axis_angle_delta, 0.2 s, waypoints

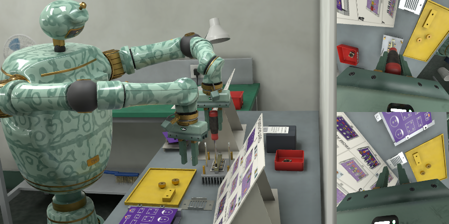R 545 6 174, -1 -1 -100, -100 -7 1, 25. L 506 226 206, -2 2 -100, -92 -39 1, 29. Base. Camera 1336 -1172 754, -56 78 -29, 82 56 -8

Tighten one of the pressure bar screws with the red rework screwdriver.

right position: 0.0 0.0 0.0
left position: 0.0 0.0 -0.3; rotation: 0.00 0.00 -1.00 5.9; gripper: 1.9
base: 0.0 0.0 0.0
